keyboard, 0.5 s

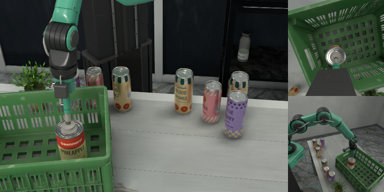R -222 760 848, -5 99 -11, -100 -4 9, 0. Camera 887, -2 61 80, 100 3 0

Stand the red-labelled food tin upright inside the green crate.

> f2 s2
